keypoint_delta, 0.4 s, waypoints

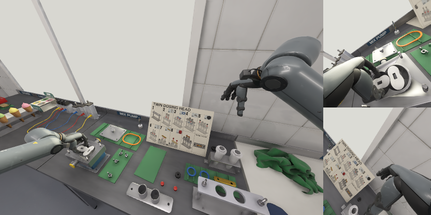R 293 235 381, 0 100 0, 4 0 100, 96, tips 17 -13 122, 29 106 123, 6 107 125, -18 107 121. L -477 550 404, 0 100 -2, -10 -2 -100, 20, tips 17 -20 123, 26 -69 124, 6 -45 63, -13 -42 57. Base. Camera 659, 0 55 84, 100 0 0

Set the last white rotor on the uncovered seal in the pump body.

R500500500 L500461501499499493500500504t500502500i501496500m500501512r500502510 B500500500
